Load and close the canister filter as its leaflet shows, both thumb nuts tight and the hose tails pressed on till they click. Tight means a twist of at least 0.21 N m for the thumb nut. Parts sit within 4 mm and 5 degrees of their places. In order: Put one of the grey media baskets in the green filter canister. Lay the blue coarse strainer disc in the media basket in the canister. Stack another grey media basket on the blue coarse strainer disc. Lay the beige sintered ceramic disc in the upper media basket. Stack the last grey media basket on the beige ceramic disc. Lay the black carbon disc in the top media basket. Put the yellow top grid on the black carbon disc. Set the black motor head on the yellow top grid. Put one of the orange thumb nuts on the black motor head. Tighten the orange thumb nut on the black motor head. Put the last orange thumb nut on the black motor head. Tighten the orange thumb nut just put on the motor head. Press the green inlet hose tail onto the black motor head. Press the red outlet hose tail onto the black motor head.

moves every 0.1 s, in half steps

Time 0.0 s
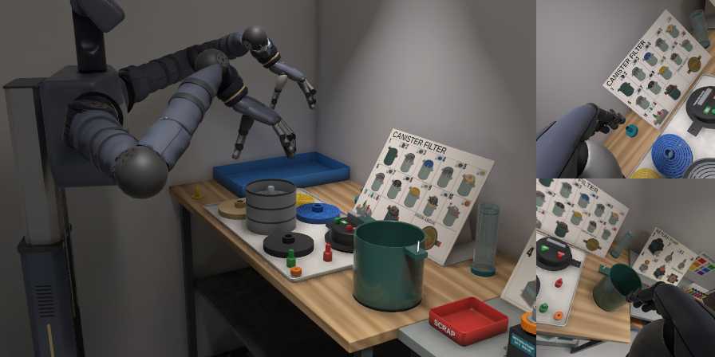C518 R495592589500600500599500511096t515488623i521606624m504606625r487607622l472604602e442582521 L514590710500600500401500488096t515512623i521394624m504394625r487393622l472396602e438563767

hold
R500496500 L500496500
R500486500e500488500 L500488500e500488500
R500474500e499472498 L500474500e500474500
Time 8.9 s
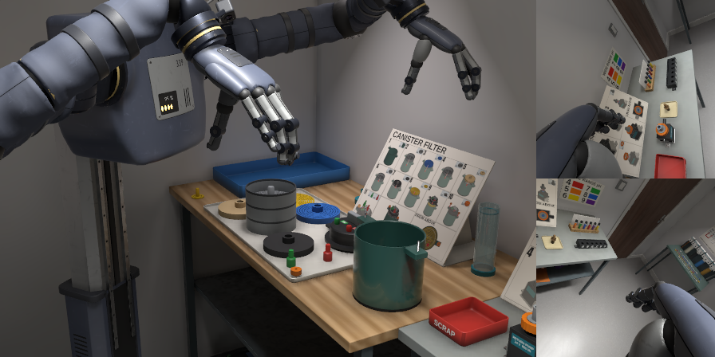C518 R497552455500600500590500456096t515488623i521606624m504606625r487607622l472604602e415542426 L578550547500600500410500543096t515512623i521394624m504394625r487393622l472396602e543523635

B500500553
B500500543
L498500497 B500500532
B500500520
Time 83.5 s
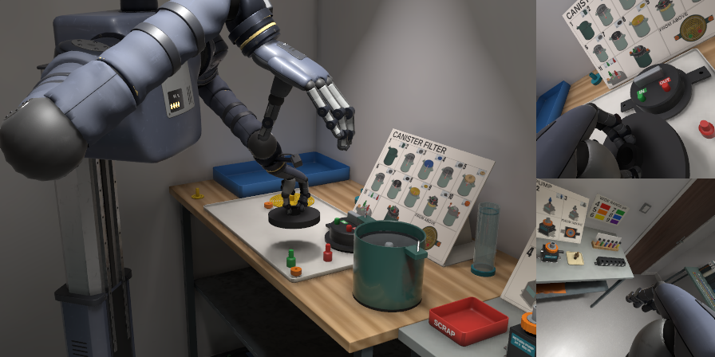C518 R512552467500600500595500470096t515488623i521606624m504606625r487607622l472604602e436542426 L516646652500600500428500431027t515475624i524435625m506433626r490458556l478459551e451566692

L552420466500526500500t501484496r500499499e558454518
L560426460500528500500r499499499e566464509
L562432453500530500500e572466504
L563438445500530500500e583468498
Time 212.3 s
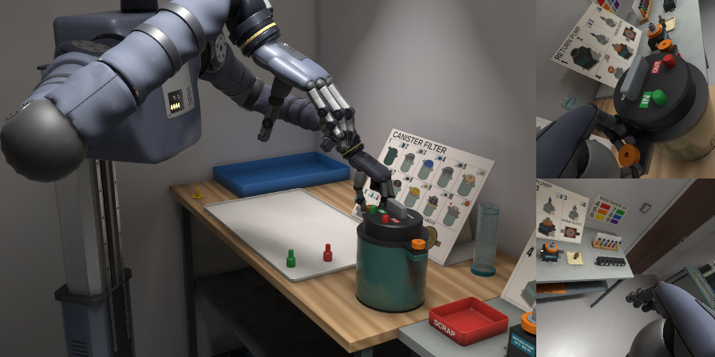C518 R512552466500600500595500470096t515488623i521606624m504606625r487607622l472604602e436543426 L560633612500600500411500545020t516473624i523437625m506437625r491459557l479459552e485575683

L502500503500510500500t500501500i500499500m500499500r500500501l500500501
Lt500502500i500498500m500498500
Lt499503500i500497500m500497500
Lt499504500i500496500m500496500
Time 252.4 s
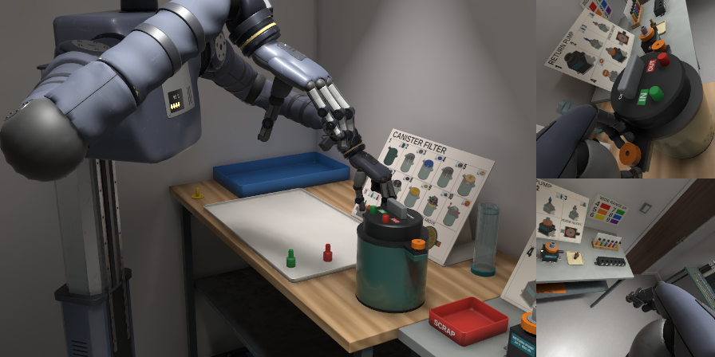C518 R512552467500600500595500470096t515488623i521606624m504606625r487607622l472604602e436542426 L560634612500600500413500549032t515477625i524430625m506430625r490460560l478461554e486573684

L500500500499488498500r500500502
L500500500500472500500r500500502
L497500500500450500500r500500502l501500502
L499500498500430500500r500500502
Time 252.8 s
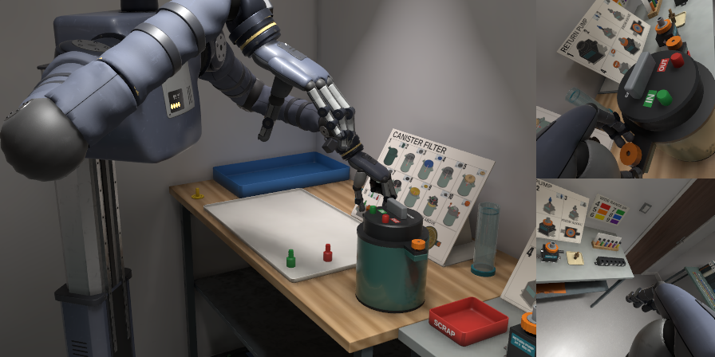C518 R512552467500600500595500470096t515488623i521606624m504606625r487607622l472604602e436542425 L560634612500600500405500530033t515477625i523430625m507429626r490460563l478461558e484578682

L500500500502420499500r500500502
L502498499502416499500r500500502l500500501
L502498499500414500500
L500500500501414502500t500495500i500504500m500505500e522566411
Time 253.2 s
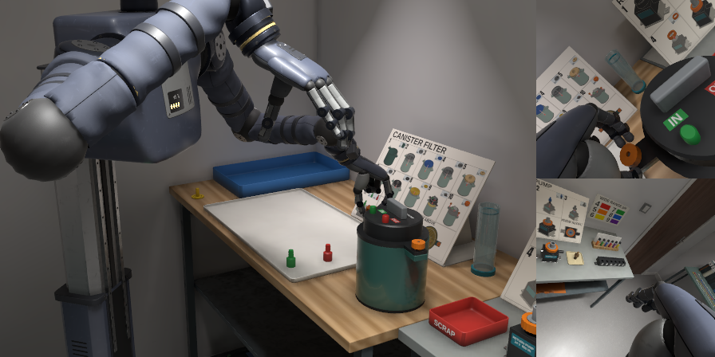C518 R512552467500600500595500470096t515488623i521606624m504606625r487607622l472604602e436542426 L560633612501600499405500469033t515477625i523430625m507429626r490460566l479461560e484596666

L499502498501422502500t500494500i500510500
L500500497503434500500t500494500i500505500m500506500
L500500500503452500500t501500500i500506500m500506500
L500500500500470500500t501496499i500503499m500501499
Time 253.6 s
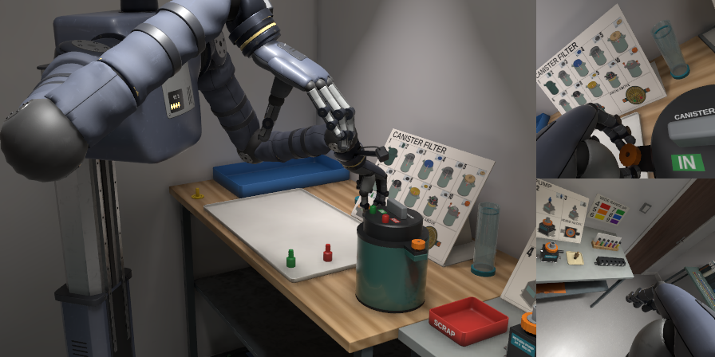C518 R512552466500600500595500470096t515488623i521606624m504606625r487607622l472604602e436542426 L560634612500600500431500428023t514474625i524436626m507436626r490460566l478461560e488605651

L500500500500486500500t502490497i499506498m500503498r500500498l500500498
Lt502485496i499506498m499504498r500500497l501500497
L500500500500508500500t503487497i499507498r500500497
L500498500500520500500r500500497l501499497
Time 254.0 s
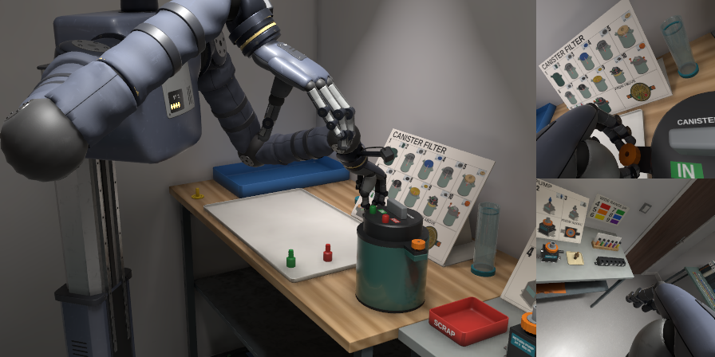C518 R512552467500600500595500470096t515488623i521606624m504606625r487607622l472604602e436542426 L560634612500600500434500425021t514472624i524436626m506436625r490460563l479461557e488606650

L501498502500540500500r500500497
L501500502500560500500r500500497l501499498e486464570
L501500502500576500500t501487496i499508498m500504498r500500497l500500498
L500500500500586500500t501485496m500505498l500500498
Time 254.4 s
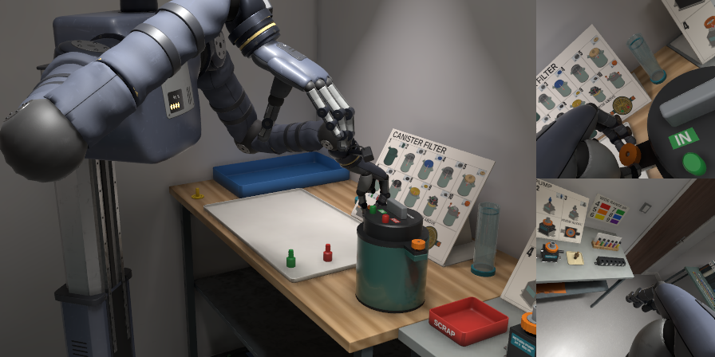C518 R512552466500600500595500470096t515488623i521606624m504606625r487607622l472604602e436542426 L560634612500600500409500458020t515472624i524437626m506437625r490460560l479460554e485599663

L500500500500590500500t501483495i498509497r500499497l500500498
L500500500500590500500t501483495i498510497m500506498l500499498
L500500500498582501500
L498498501498570501500t500483495r499499499l500499499
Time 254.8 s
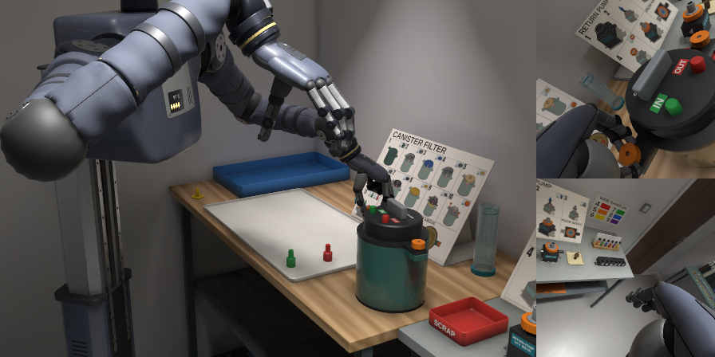C518 R512552467500600500595500470096t515488623i521606624m504606625r487607622l472604602e436542426 L560634612500600501402500521020t515472624i524437626m506437625r490459557l478459552e484582679

L498498501497552500500
L500498500499534498500t500487497i498508498m500504498
L500498500500520500500t500496499i499503499m500502499r501500500
Lt500501500i500499500m500499500
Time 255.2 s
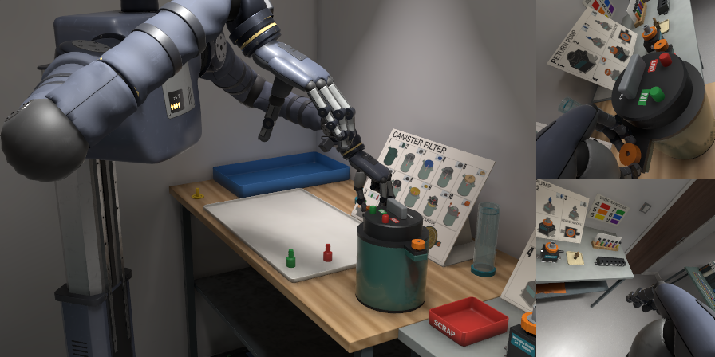C518 R512552467500600500595500470096t515488623i521606624m504606625r487607622l472604602e436542425 L560634612500600501412500548021t515472624i524436626m506437625r490458556l478459551e486574684

Lt500502500i500498500m500498500
Lt500503500i500497500m500497500
Lt500504500i500496500m500496500
Li500495500m500495500r499500503l500500503
